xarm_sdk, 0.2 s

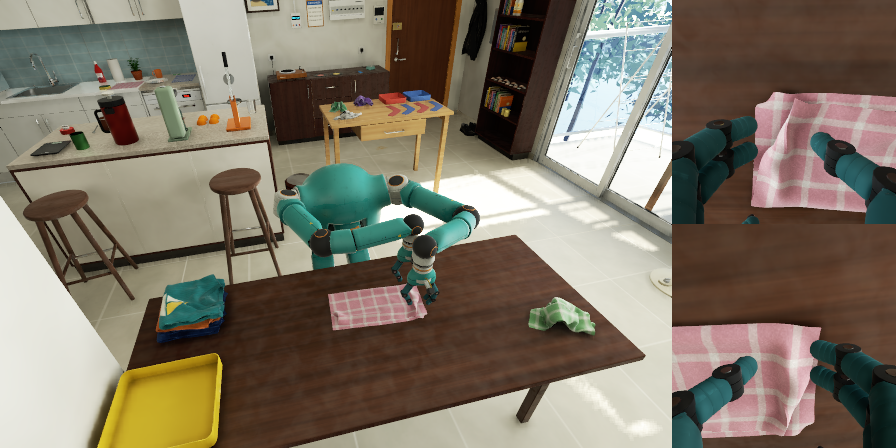R 442 161 63, 1 0 -100, 7 100 1, 42, tips 0 -30 146, 12 29 147, -12 29 147. L 557 155 67, -1 2 -100, -6 -100 -2, 42, tips 0 30 146, 12 -29 146, -12 -29 146. Base. Camera 1296 -240 959, -81 14 -58, 20 98 -5
right.set_servo_cartesian([441.9, 161.1, 63.2, 179.7, 0.3, 176.1])
right.set_gripper_position(281)
right.move_thumb(0.0, -30.1, 145.5)
right.move_index(11.5, 28.6, 146.6)
right.move_middle(-11.5, 28.7, 146.8)
left.set_servo_cartesian([557.1, 154.6, 66.6, -178.8, 0.4, -3.4])
left.set_gripper_position(283)
left.move_thumb(0.0, 30.2, 145.6)
left.move_index(11.5, -29.0, 146.4)
left.move_middle(-11.5, -28.8, 146.4)
base.move(0.0, 0.0, 0.0)

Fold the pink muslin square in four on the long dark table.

right.set_servo_cartesian([442.5, 162.4, 41.2, 179.7, 0.3, 176.1])
right.move_thumb(0.0, -30.2, 145.5)
right.move_index(11.5, 28.8, 146.6)
right.move_middle(-11.5, 28.6, 146.7)
left.set_servo_cartesian([554.9, 154.9, 44.6, -178.8, 0.5, -3.4])
left.set_gripper_position(284)
left.move_thumb(0.0, 30.3, 145.6)
left.move_index(11.5, -29.1, 146.4)
left.move_middle(-11.5, -28.9, 146.3)
base.move(-0.2, 0.0, 0.0)
